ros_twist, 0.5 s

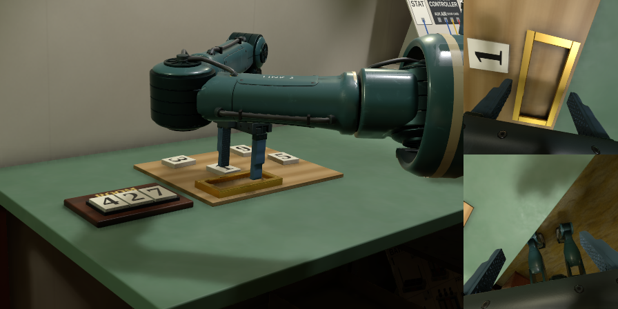R 416 4 280, 0 0 -100, 0 -100 0, 110. L 375 453 46, -1 0 -100, -77 -64 0, 82. Base. Camera -773 468 385, 96 0 -27, 1 -100 5

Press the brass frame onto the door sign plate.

right_twist: {linear: {x: 0.000, y: 0.000, z: 0.000}, angular: {x: 0.00, y: 0.00, z: 0.00}}
right_gripper: {position: 0.110}
left_twist: {linear: {x: -0.005, y: 0.005, z: -0.032}, angular: {x: 0.00, y: 0.00, z: 0.00}}
left_gripper: {position: 0.082}
cmd_vel: {linear: {x: 0.000, y: 0.000}, angular: {z: 0.000}}
